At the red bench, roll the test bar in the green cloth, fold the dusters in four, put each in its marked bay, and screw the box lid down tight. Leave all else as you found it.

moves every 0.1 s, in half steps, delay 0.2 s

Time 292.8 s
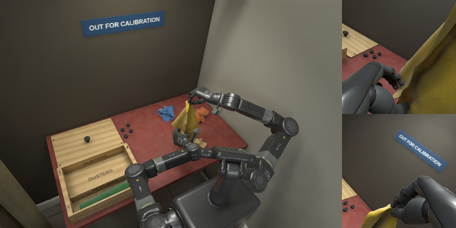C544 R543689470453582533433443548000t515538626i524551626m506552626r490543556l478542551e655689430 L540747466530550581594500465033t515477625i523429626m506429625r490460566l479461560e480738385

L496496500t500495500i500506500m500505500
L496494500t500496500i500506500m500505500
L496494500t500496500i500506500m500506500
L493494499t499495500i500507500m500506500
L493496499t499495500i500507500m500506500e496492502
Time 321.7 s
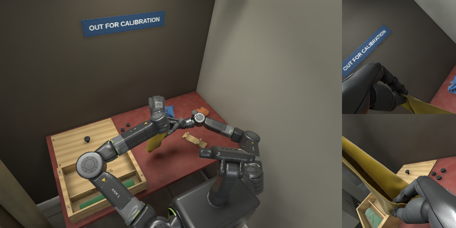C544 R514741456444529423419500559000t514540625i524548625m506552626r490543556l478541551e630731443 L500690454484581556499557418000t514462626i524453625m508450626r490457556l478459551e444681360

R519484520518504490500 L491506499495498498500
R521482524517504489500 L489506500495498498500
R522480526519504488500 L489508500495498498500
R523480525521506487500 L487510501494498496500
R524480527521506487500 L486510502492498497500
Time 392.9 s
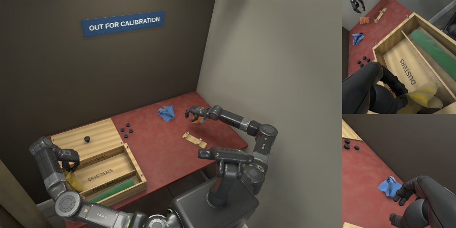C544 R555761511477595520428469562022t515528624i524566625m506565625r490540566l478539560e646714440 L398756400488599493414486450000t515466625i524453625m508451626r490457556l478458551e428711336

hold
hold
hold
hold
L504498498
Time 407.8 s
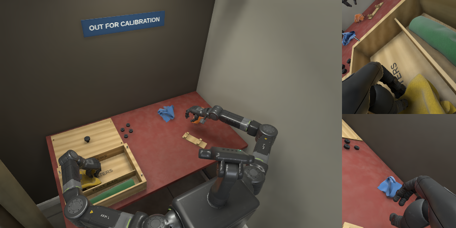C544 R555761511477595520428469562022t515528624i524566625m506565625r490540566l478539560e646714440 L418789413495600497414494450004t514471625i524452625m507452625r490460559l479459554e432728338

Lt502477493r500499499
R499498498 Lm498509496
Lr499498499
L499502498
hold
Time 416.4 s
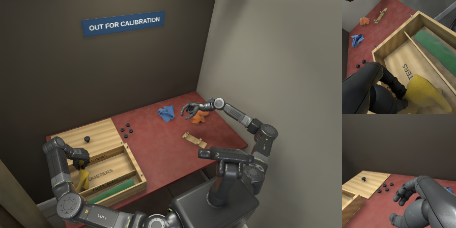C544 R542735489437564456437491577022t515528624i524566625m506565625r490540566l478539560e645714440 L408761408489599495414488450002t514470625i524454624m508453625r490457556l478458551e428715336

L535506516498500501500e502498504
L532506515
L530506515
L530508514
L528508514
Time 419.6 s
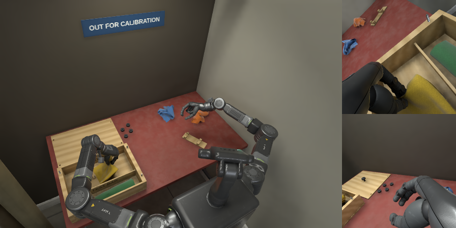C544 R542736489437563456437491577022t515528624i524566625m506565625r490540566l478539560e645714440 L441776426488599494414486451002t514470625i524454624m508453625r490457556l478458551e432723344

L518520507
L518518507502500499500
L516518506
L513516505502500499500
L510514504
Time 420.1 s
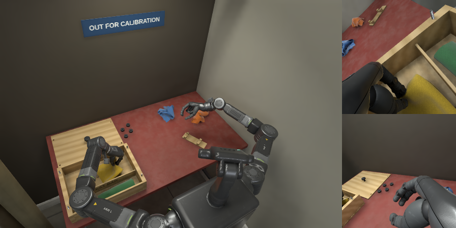C544 R542735489437564456437491577022t515528624i524566625m506565625r490540566l478539560e645714440 L446782429489599494414488450002t514470625i524454624m508453625r490457556l478458551e434726347

L510512504502500499500
L508510503
L504504500
hold
L501498497
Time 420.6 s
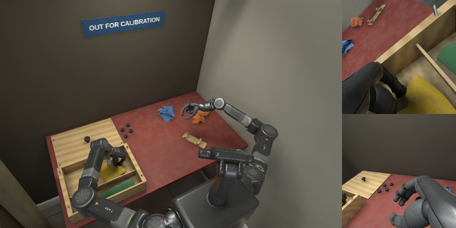C544 R542735489437564456437491577022t515528624i524566625m506565625r490540566l478539560e645714440 L449786431490599495414489450002t514470625i524454624m508453625r490457556l478458551e435728348

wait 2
Lt502479494i497505498m498506496r500500501
Lt502488496i500496500m499497498r500500503l501501503
Lt501498499i500486502m499486500r500502508l501502507
Lt501502499i501484501m499484500r500501506l500502505
Lt500505500i499484500m498486500
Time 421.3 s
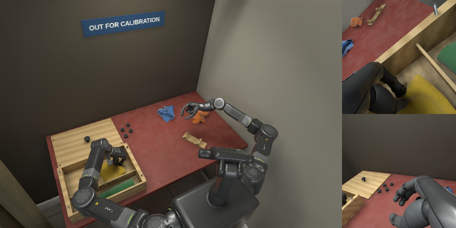C544 R542736489437563456437491577022t515528624i524566625m506565625r490540566l478539560e645714440 L449786431490599495414489450004t514469625i524451625m508449625r490458558l479459553e435728348

Li499490499m499493500r500500502l500500502
Lt500502500i499497499m500499500r500500502
Lr500500502
Ll501500501
Lr500501501
hold
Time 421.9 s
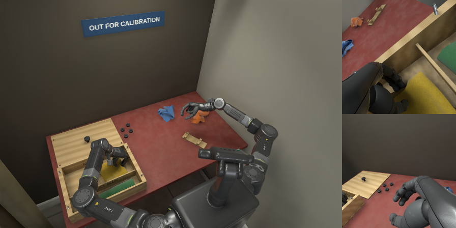C544 R542735489437563456437491577022t515528624i524566625m506565625r490540566l478539560e645714440 L449786431490599495414489450022t515472624i523434625m506435625r490459565l478460559e435728348

L502494499
L502492499
L502490499
L502486499
L499482498
L498476496
L498468494
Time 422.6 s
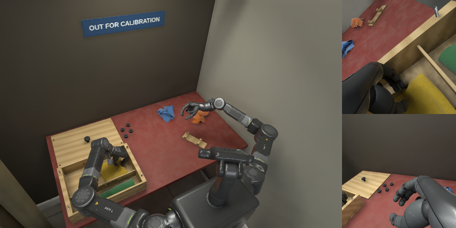C544 R542736489437563456437491577022t515528624i524566625m506565625r490540566l478539560e645714440 L450785432490599495414489450022t515472624i523435625m506435625r490460566l479460559e435728348

L496458495
L493454494499500498500
L491454493501492497500
L485460489503482497500e486480478
L482464488504474494500
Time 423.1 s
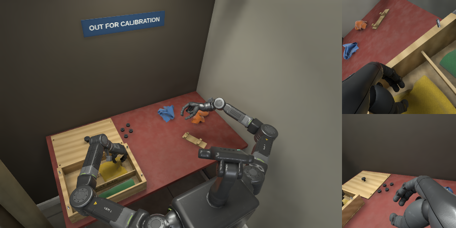C544 R542735489437563456437491577022t515528624i524566625m506565625r490540566l478539560e645714440 L449776431490599495414489450022t515472624i523435625m506435625r490460566l479460559e434724348

L481464486504470494500
L482466488506470493500
L480466489506470493500
L482468488504472494500
L482466488504472494500
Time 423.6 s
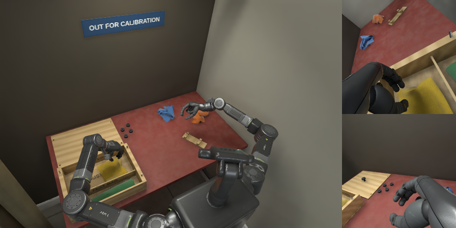C544 R542735489437564456437491577022t515528624i524566625m506565625r490540566l478539560e645714440 L445767429496600497427495432022t515472624i523435625m506435625r490460566l479460559e430721340

L486472488505478496500
L492486492504488498500
L498496496
hold
hold
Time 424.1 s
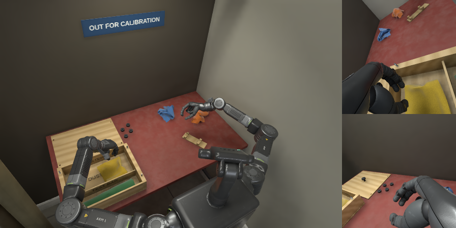C544 R542735489437564456437491577022t515528624i524566625m506565625r490540566l478539560e645714440 L441760427500600500442500419022t515472624i523435625m506435625r490460566l479460559e428719332

B503500500
B513500500
B527500500
B539500500
B546500501
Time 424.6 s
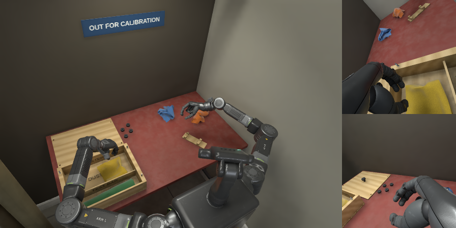C544 R541735490437564456437491577022t515528624i524566625m506565625r490540566l478539560e644714442 L441760428500600501442501419022t515472624i523435625m506435625r490460566l479460559e427719334

B548500501
B544500500
L501494493500500500500 B535500500
B522500500
hold
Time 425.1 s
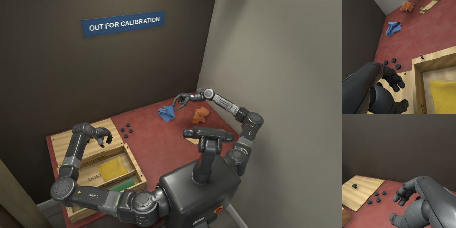C544 R528736513437563455437492577022t515528624i524566625m506565625r490540566l478539560e632714462 L428761450500600500442500419022t515472624i523435625m506435625r490460566l479460559e415719354

hold
L503494492
hold
hold
hold
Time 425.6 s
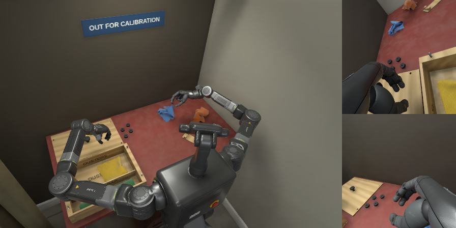C544 R527735515437564456437491577022t515528624i524566625m506565625r490540566l478539560e631714467 L426760453500600500442500419022t515472624i523435625m506435625r490460566l479460559e412719358

hold
hold
hold
hold
R502498499
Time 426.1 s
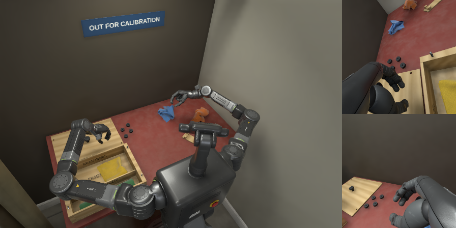C544 R526736517437563456437491577022t515528624i524566625m506565625r490540566l478539560e630714467 L425760454500600500442500419022t515472624i523435625m506435625r490460566l479460559e413719359

R508500503505494496500
R516502508508488494500
R522502510512484493500
R524506511514484492500
R526504515515482489500
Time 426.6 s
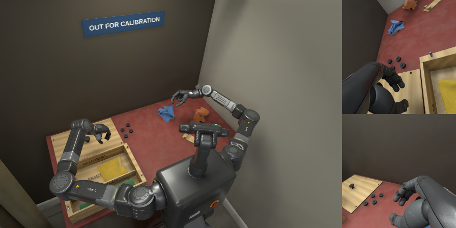C544 R528736517440566455434490574022t515528624i524566625m506565625r490540566l478539560e629714467 L425760454500600500442500419022t515472624i523435625m506435625r490460566l479460559e413719359

R528506514517480489500
R530506515517478489500
R533508517519478488500
R533508517519476488500
R533510517520474485500
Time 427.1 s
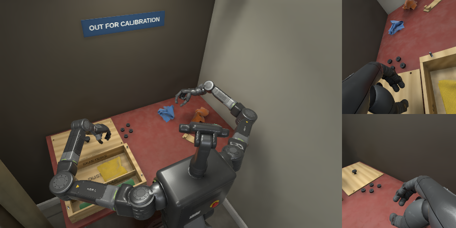C544 R535739522454577456421488561022t515528624i524566625m506565625r490540566l478539560e626714469 L425760454500600500442500419022t515472624i523435625m506435625r490460566l479460559e413719359

R534510518522474484500
R534512518522474484500
R536514518522472484500
R536516518522472484500
R536518518524472485500
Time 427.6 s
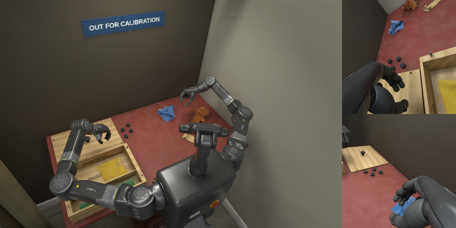C544 R545742527474589463409489539022t515528624i524566625m506565625r490540566l478539560e620713472 L425760454500600500442500419022t515472624i523435625m506435625r490460566l479460559e413719359

R533520517524472485500
R532522515524472490500e487492505
R531524513526470495500
R531526513527470502500
R531526513527470502500
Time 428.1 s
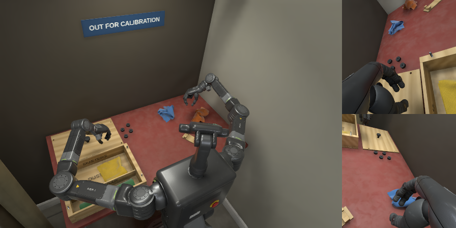C544 R554748533493597478401495513022t515528624i524566625m506565625r490540566l478539560e615711474 L425760454500600500442500419022t515472624i523435625m506435625r490460566l479460559e413719359

R530528514525470503500
R527526513525472503500
R524528510523474503500
R523526508522474501500
R523524508522476501500
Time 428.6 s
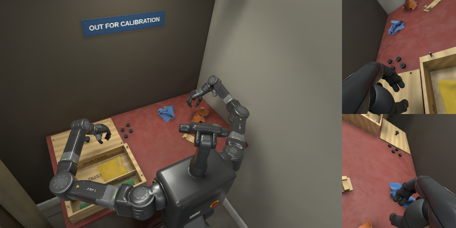C544 R562756538494600499401494485022t515528624i524566625m506565625r490540566l478539560e616714474 L426760454500600500442500419022t515472624i523435625m506435625r490460566l479460559e412719359

R521524509520478502500
R521522509519480503500
R518522507518480501500
R516518506516482502500
R512516503513484501500
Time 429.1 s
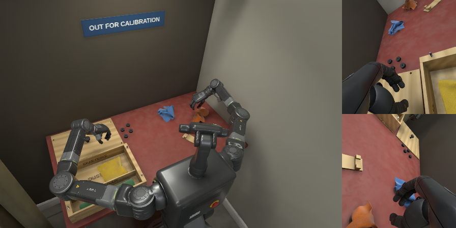C544 R568763541490598516407497464022t515528624i524566625m506565625r490540566l478539560e617717473 L426760454500600500442500419022t515472624i523435625m506435625r490460566l479460559e412719359

R509508501
hold
hold
hold
R499498498
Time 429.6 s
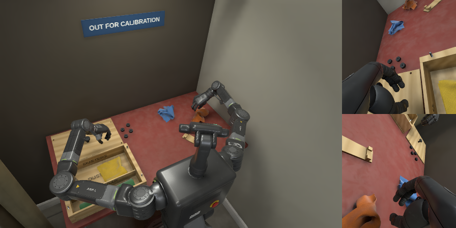C544 R571766543487596524411500454022t515528624i524566625m506565625r490540566l478539560e618718472 L426760454500600500442500419022t515472624i523435625m506435625r490460566l479460559e412719359

hold
R502504499
R502512499
R504518500501502502500
R505522502
R508524503503502501500
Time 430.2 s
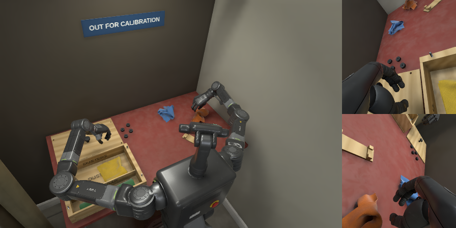C544 R571768543487596524411500454022t515528624i524566625m506565625r490540566l478539560e617719472 L426760454500600500442500419022t515472624i523435625m506435625r490460566l479460559e412719359

R505524502503502501500
R507528501501502502500
R505528502501502502500e492506501
R505528502501502502500
R504528500
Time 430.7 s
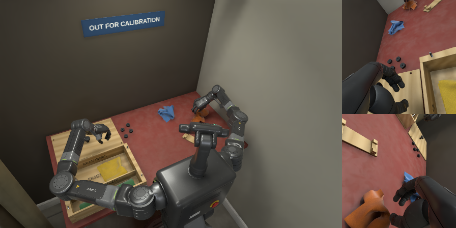C544 R573776544486596525410499456022t515528624i524566625m506565625r490540566l478539560e617722472 L426760454500600500442500419022t515472624i523435625m506435625r490460566l479460559e412719359

R502530499
R502528499
R500524500
R499524498
R501522497
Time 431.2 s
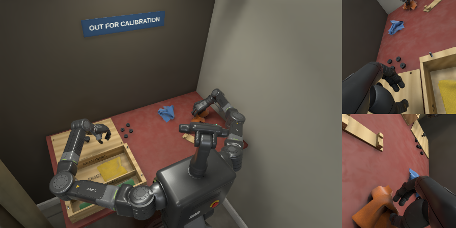C544 R573784545486596526410498457022t515528624i524566625m506565625r490540566l478539560e614725473 L426760454500600500442500419022t515472624i523435625m506435625r490460566l479460559e413719359

R501520497
R499516498
R499514498
hold
hold
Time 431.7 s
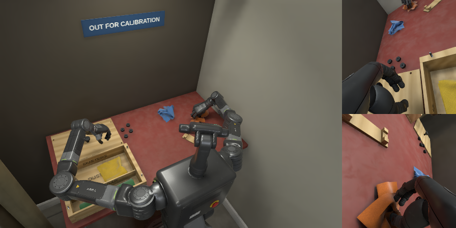C544 R573790545486596526410498457022t515528624i524566625m506565625r490540566l478539560e611727473 L426760454500600500442500419022t515472624i523435625m506435625r490460566l479460559e413719359

hold
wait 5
R499498498t500499500
R499500498
R497502499
R499504498
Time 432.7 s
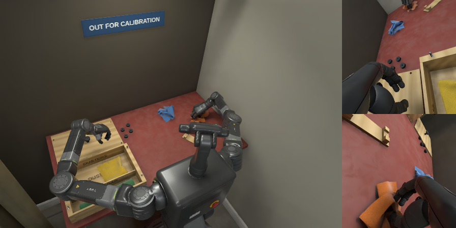C544 R573790545486596526410498457022t515528624i524566625m506565625r490540566l478539560e610728473 L426760454500600500442500419022t515472624i523435625m506435625r490460566l479460559e412719359

R499502498t499500500
hold
R499502498
Ri500500501
hold
Rt501500501
R502502499
hold
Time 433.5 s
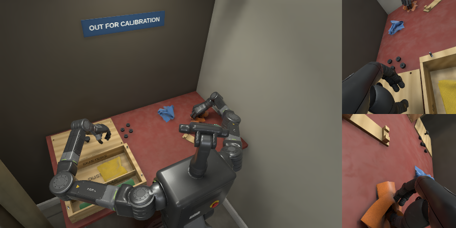C544 R573791545486596526410498457022t514528624i524565626m506565625r490540566l478539560e608728473 L425760454500600500442500419022t515472624i523435625m506435625r490460566l479460559e413719359

Rt501500500
Rt501504500i500496500m500498500
Rt501507500i500494500m500496501
Ri500494499m500496500
Rt500507499i500493499m500495500
R501504497t500507500i500494500m500494500
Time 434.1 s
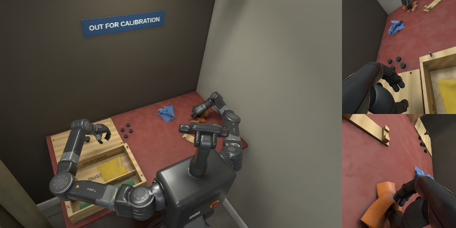C544 R573791546486596526410498457017t515531625i524562626m506563625r490540566l478539560e608728473 L425760454500600500442500419022t515472624i523435625m506435625r490460566l479460559e413719359

Rt500506500i500495500
Rt501505500i500494500m500495500
R504504498t501508499i500494499m500494499
Ri500493499m500494499
Rt500505499i499498499m500494499
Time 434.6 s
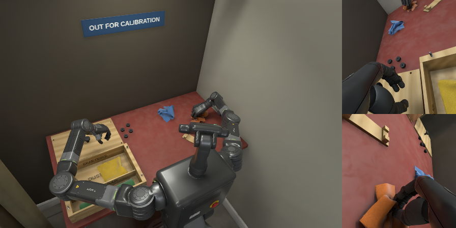C544 R573791546486596526410498457001t514540625i524555626m506556626r490540566l478539560e608728473 L425760454500600500442500419022t515472624i523435625m506435625r490460566l479460559e413719359

R504506498t500502499m500493499
Rt500505498i499497499m500497499
R502504499t501511496i499493498m499496497r500500499l501500499
Rt502517495i498491498m499494496r500500497l501500497
Rt502520493i497490496m499492495
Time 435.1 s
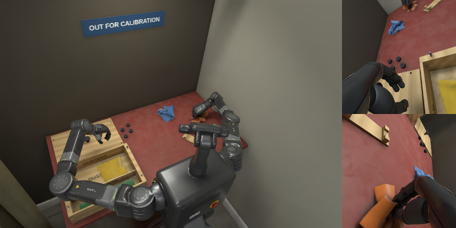C544 R573791546485596526410498457000t514538626i524553626m507552627r490540566l478539560e607728474 L425760453500600500442500419022t515472624i523435625m506435625r490460566l479460559e413719359

Rr500500497l501500497
Rr500500497l501500497
hold
Ri498491497r500500497l500500498
Rr500500497l500500498
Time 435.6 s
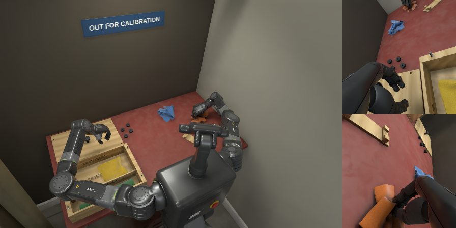C544 R573791546486596526410498457000t514539625i524552626m507553626r490540562l479539556e607728474 L425760454500600500442500419022t515472624i523435625m506435625r490460566l479460559e413719359

hold
Rr500501498l500501498
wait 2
R503506497r499501499l500501499
hold
Rr499501499l500501499
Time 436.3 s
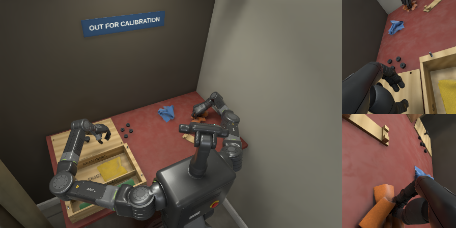C544 R573791546486596526410498457000t514539625i524551626m507553626r491541557l479540552e607728474 L425760454500600500442500419022t515472624i523435625m506435625r490460566l479460559e413719359

Rr500502499
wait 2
R502498499
R504496498
R503492497
R500484496
